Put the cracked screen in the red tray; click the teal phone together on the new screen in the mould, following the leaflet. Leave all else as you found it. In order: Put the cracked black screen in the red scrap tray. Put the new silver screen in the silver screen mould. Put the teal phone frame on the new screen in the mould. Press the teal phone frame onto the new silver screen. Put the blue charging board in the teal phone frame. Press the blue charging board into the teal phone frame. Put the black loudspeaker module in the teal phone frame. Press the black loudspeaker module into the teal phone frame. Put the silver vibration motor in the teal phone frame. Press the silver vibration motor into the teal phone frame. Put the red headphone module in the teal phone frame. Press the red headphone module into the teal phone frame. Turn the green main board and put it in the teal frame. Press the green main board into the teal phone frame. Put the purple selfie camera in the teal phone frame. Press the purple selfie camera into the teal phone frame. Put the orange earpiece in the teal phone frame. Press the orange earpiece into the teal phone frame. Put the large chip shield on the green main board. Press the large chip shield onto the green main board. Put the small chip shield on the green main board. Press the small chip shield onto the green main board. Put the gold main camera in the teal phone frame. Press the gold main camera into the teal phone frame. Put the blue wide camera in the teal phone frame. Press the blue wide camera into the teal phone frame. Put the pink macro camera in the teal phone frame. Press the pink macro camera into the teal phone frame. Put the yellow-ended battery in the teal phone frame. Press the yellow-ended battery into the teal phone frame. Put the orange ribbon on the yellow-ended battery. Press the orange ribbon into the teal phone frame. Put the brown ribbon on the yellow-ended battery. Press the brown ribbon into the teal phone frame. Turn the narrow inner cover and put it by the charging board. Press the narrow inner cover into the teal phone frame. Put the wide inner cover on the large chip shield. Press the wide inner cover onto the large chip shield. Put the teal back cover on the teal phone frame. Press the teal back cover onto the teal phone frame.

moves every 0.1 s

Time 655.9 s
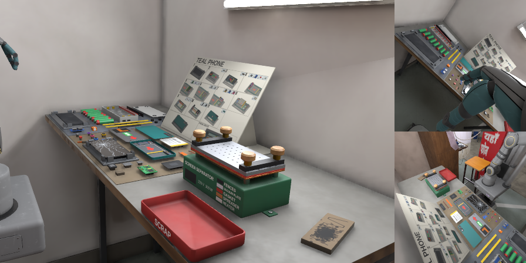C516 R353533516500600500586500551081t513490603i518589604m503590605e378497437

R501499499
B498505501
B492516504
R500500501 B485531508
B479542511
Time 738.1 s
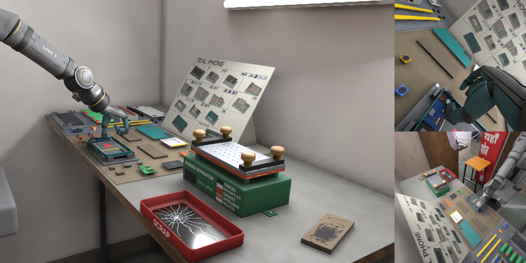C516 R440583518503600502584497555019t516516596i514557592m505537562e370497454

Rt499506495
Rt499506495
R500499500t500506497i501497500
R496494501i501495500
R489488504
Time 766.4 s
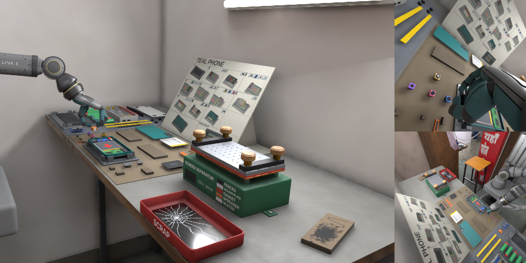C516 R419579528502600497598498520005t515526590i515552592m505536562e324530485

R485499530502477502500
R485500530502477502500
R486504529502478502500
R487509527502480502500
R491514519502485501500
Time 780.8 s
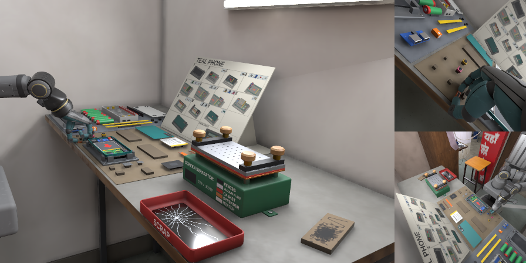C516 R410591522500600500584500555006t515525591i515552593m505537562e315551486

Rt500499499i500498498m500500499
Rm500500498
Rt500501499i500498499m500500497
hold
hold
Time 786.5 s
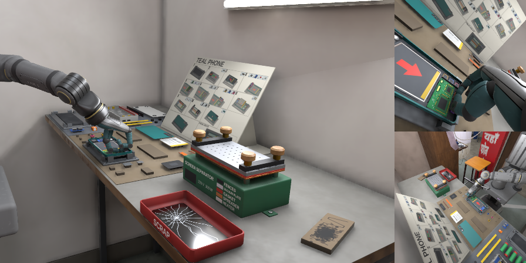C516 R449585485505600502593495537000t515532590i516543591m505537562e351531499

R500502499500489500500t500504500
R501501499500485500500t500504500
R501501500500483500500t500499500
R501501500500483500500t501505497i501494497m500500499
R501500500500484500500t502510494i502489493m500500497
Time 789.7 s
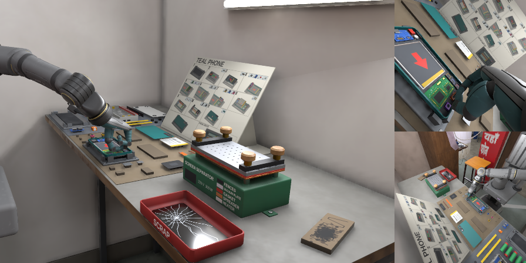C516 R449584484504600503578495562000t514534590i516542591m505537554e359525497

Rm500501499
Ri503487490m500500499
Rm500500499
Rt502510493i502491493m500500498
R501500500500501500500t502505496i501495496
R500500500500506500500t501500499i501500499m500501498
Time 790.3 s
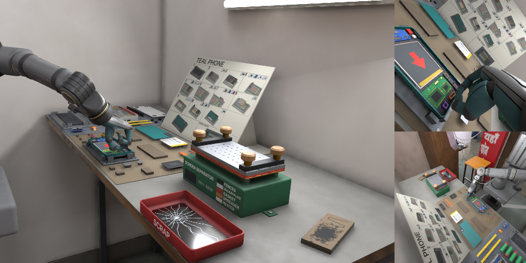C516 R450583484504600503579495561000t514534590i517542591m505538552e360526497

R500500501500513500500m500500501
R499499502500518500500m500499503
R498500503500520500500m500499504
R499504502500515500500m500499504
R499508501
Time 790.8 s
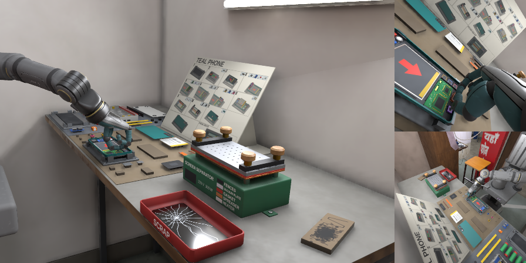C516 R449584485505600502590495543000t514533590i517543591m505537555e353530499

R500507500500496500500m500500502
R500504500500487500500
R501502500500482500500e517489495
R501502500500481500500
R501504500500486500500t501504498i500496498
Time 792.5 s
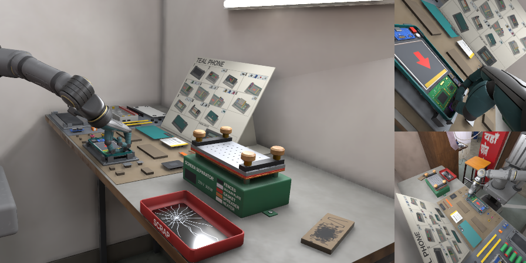C516 R449586485504600503579495561000t514534590i516541591m506538553e358527497

R504491494i503487491
hold
R502496497
hold
hold
hold
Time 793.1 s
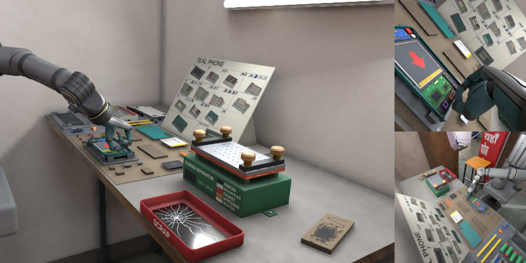C516 R450583484504600503579495561000t514534590i516541591m506538553e360526497

R499501503499500503500
R498503505497500505500t502511493i502490493m500501498
R499506505t502506497i501495497
R500507502t501501499i500500499
R500505500500506501500t501500499m500499502e496508505
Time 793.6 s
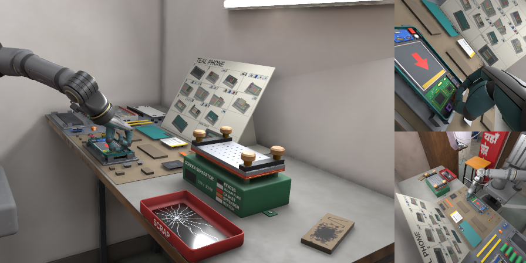C516 R449585485500600500579500561000t514534590i516542591m506539551e360526497

R500503499500512500500m500498504
R500501500500516500500i501499499m500499504
R500500500500516500500m500499503
R500497500500511500500t501507496i501494496m500500503
R501495499t502512493i502489493m500500501
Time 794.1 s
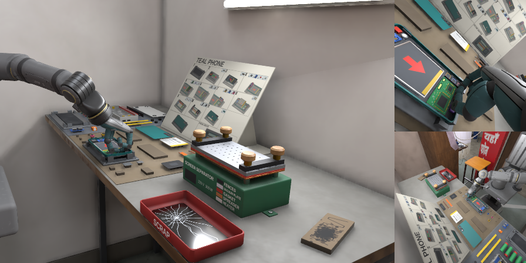C516 R449585485500600500589500545000t514534589i517542590m506537556e355531499

R502494496t502514492i502487491m500500499
R503495494t503514492m500500498
R503496495m500500498
R502498497i503487491m500501498
Rt503514491
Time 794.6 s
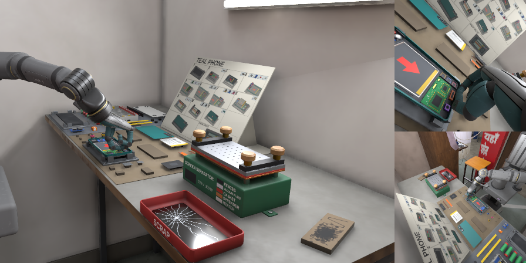C516 R450583484500600500590500544000t514534590i516542591m506537554e356530499

hold
Rt502510494i502491494m500500498
R500500500500499500500t502505497i501496497
R499500502500493500500t501501499i500500499m500500498
R498501504500487500500t501500499m500500501
R498504504500486500500m500499503
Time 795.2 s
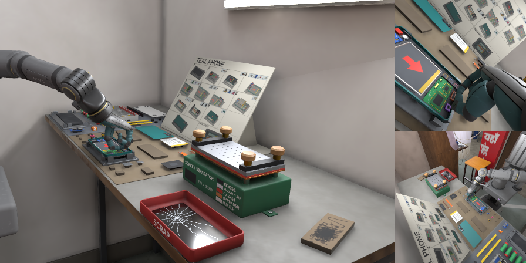C516 R449584485500600500586500552000t514533590i516543591m506538552e356529499

R499508503m500499504
R500508501500501500500i501499500m500499503
R501508500500508500500m500500502
R500507499500509500500m500500502
R500509499t501504498i500497498
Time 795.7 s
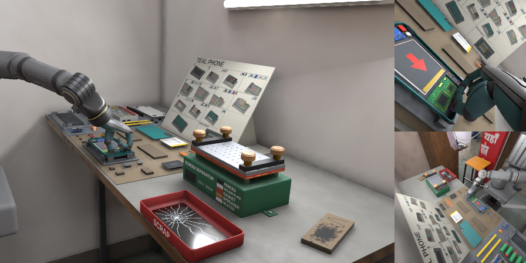C516 R449586485500600500586500550000t514533589i517542590m506537556e356529499

R500510499t502510495i501492495
R500510499t503515492i502488492m500500499
R500511499m500500498
R501512499e503506503
Ri502487492m500500498
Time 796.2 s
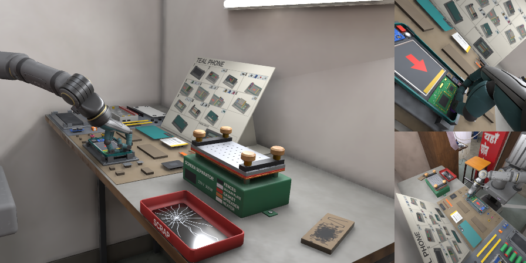C516 R449586485501600501587498549000t514534589i517542590m506537555e356529499

hold
Rm500501498
R500511499
R500505499i502488492
R500498498
R501494496t503515492
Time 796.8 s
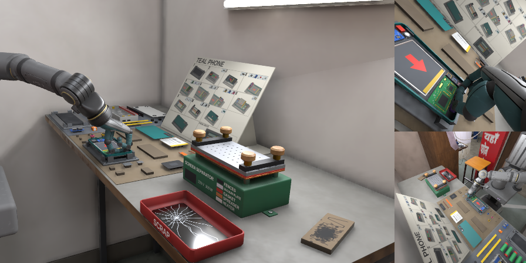C516 R449586485501600500587499549000t514534589i517542590m506538553e356530499

R503491494
R503491495
Ri503487490
hold
hold
hold
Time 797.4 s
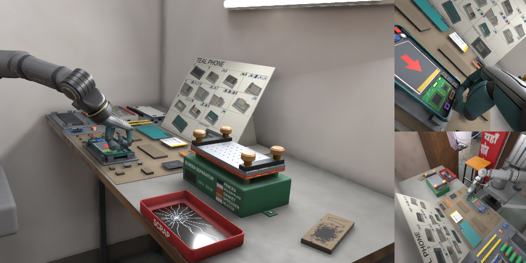C516 R450583484500600500587500549000t514535590i516542591m506538553e357529499

R501494499500504500500t503512492i502489492
R502489497500509500500t502502497i501499497m500499504
R503488496500515500500t501491500i499512500m500499508
R504492495500520500500t500486502i498516501m500500507
R504496495500522500500m499500505
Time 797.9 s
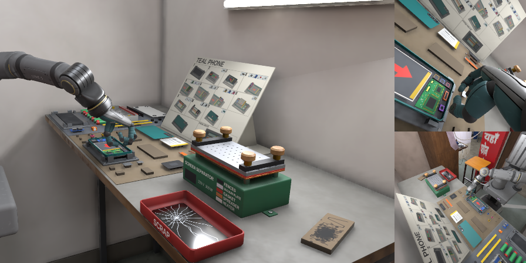C516 R450580482500600500595500532007t514525591i515554591m506537560e354531499

R504498494500524500500t500493501m500500503e494521509
R504500494500524500500i499502500m500500502e496523509
R504500494500524500500e497524509
R504501494500523500500
R504500494500523500500
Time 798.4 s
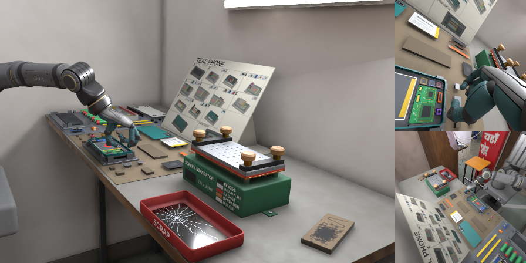C516 R452580480500600500600500498013t514521591i514558591m505537562e352540503

R504500494500524500500
R504500494500524500500
R504500494500524500500
R504500494500524500500e509521505
R504500493500524500500e510521505
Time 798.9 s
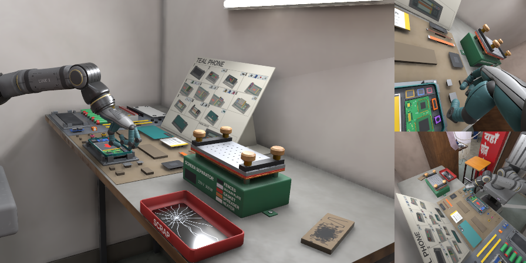C516 R453580478500600500593500464013t514521591i514558591m505537562e354548505

R504500493500524500500e513519504
R504500493500523500500e513516503
R504500494500523500500e515514502
R504501494500523500500e517512501
R504502494500524500500e516512501
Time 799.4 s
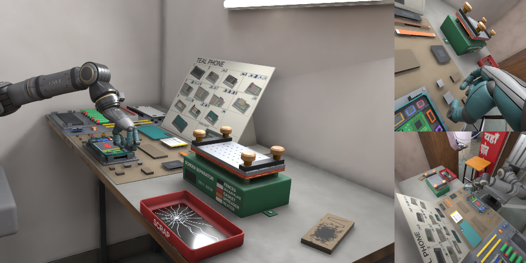C516 R455580475500600500575500434013t514521591i514558591m505537562e360555507

R504506494500524500500e518512500
R504511494500523500500e516513500
R503516495500517501500e512513500
R502517497500511501500
R501513498
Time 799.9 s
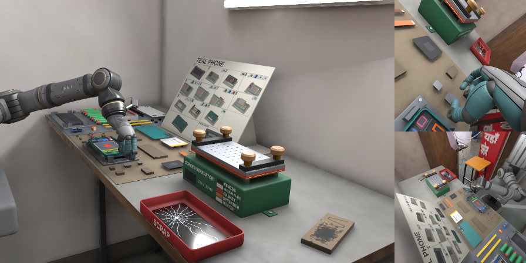C516 R456585474500600500556500417013t514521591i514558591m505537562e366560507

R501507499500502500500
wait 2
R500500500
R500501500
R500504500
R500507500501500500500
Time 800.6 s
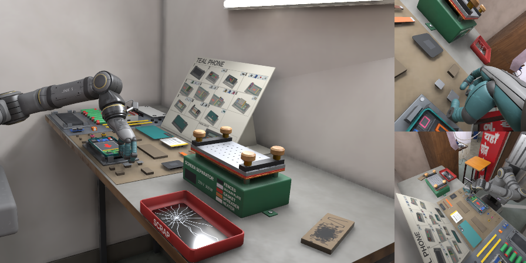C516 R456587474500600500554500416013t514521591i514558591m505537562e365561507

R500508500
R500508500
R500506500
hold
hold
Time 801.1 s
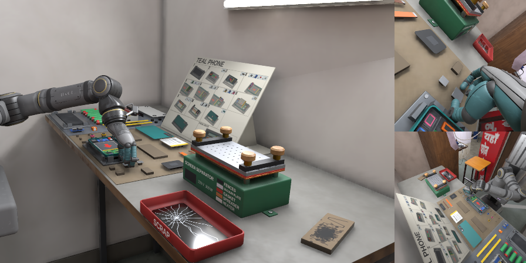C516 R456590474500600501554501416013t514521591i514558591m505537562e365562507

Rt500503500i500497500
Rt500505499i500495500
hold
Rt500503500i500495500
Rt500498500i500499500
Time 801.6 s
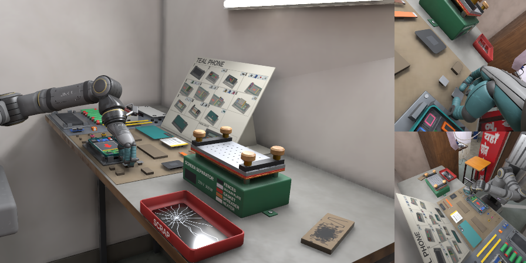C516 R456590474500600501554501416008t514525591i515553592m505537562e365562507

Rt500499499i500499499m500500498
Rt500501499i500498499m500500497
hold
Rm500500498
hold
Rm500500499
hold
R501499499
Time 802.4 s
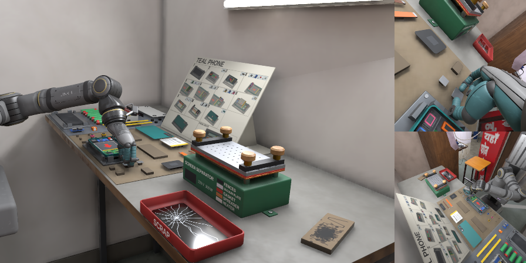C516 R456590474500600501554501416008t514524590i515553592m506537559e365562507

R501492499
R500484500
R497477502500500499500
R493475507499500499500e496494500
R482479516498500499500e482503501
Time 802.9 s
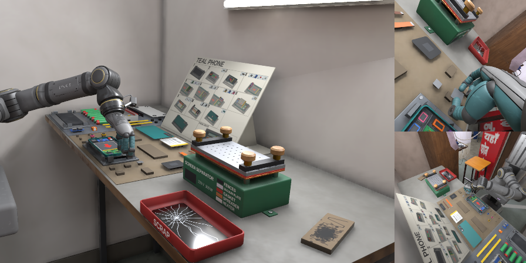C516 R454582475501600500554500416008t514525590i515553592m506537559e364560507

R471485525496500498500
R465494530496500498500
R467501528496500498500
R477509520497500499500
R488513511
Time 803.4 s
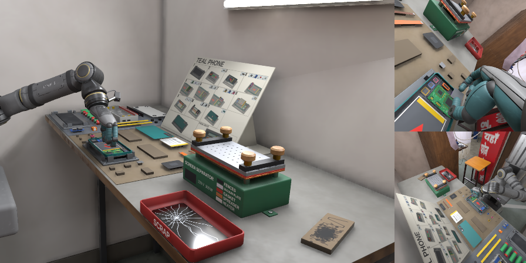C516 R442581485504600495554493416008t514525590i515553592m506537559e351565506

R496511504
hold
hold
hold
R500502500503501497500
R500504499505501494500e494507498
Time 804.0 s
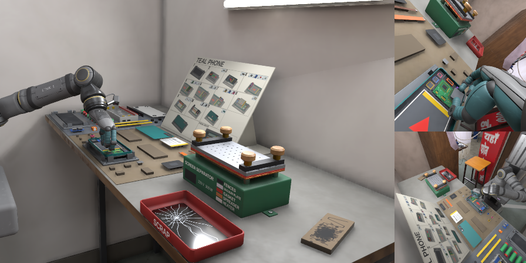C516 R441584486504600495554493416008t514525590i515553592m506537559e349566506

R500505499506502492500e491511497
R500504499506502492500
Ri500499500
Rt500499500i500501500
R501501499t500498500i500502500
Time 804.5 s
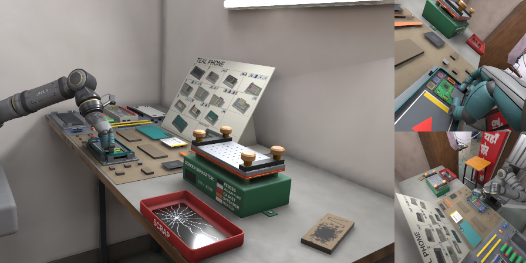C516 R441585486513599502552495414008t514524590i515553592m506537559e346570505

Rt500497500i500503500
R501500499i500504500m500500501
Rm500500502
Rm500500503
hold
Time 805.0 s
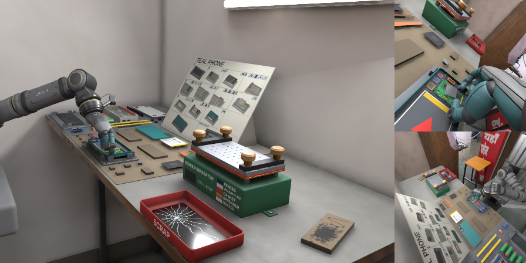C516 R441585486513599502552495414013t514522590i515557592m506537561e346570505

R501496499m500500502
R501493499
R502492495496499502500
R502495491491499503500
R503497488488499504500
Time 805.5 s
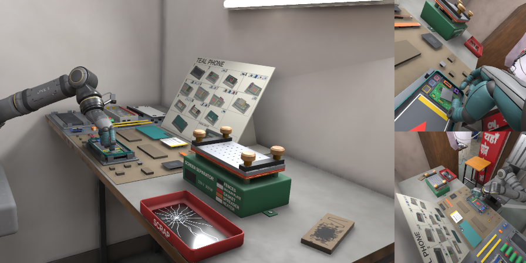C516 R441583485512599499552493415013t514522590i515557592m506537562e347569505

R503498489488499504500
R503499492492499503500
hold
R501500498
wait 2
R501494502500498501500
